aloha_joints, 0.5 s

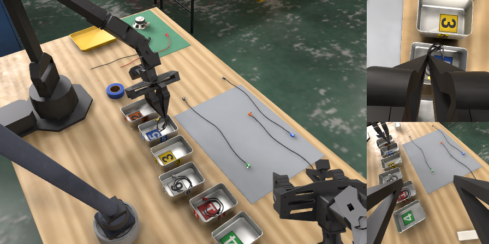R joints 34 -32 137 46 34 126, 281 -219 1069, 36 73 -59, 87 -48 -7, 66. L joints 41 -2 130 39 41 98, 264 179 922, -6 -50 -86, -99 10 1, 2. Camera -91 -359 1594, 42 53 -74, 78 -62 0
[0.721, -0.038, 2.262, 0.679, 0.717, 1.713, 0.03, 0.602, -0.565, 2.390, 0.801, 0.591, 2.200, 1.00]

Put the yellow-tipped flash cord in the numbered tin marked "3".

[0.916, -0.031, 2.195, 0.748, 0.624, 1.879, 0.00, 0.602, -0.565, 2.390, 0.801, 0.591, 2.200, 1.00]
